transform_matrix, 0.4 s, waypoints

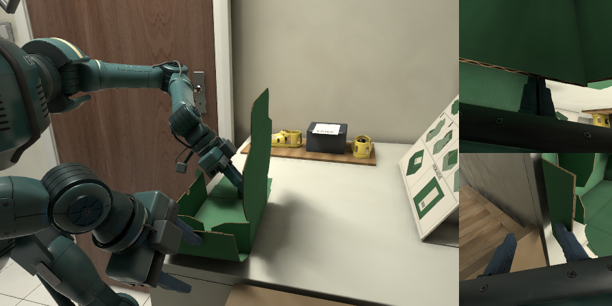R 504 -133 65, 34 55 -76, 1 81 59, 60. L 526 193 37, 65 1 -76, 0 100 1, 1. Base. Camera 670 -524 382, -23 92 -33, 97 23 -3
right matrix: -0.940 0.014 0.340 0.504 0.212 0.806 0.553 -0.133 -0.266 0.592 -0.760 0.065; gripper: 0.060
left matrix: -0.763 -0.004 0.647 0.526 0.001 1.000 0.008 0.193 -0.647 0.006 -0.763 0.037; gripper: 0.001
base: 0.000 0.000 0.000

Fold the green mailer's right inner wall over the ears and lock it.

right matrix: -0.913 0.015 0.408 0.504 0.313 0.668 0.675 -0.067 -0.262 0.744 -0.615 0.082; gripper: 0.061
left matrix: -0.777 0.009 0.630 0.524 0.013 1.000 0.001 0.191 -0.630 0.008 -0.777 0.032; gripper: 0.000
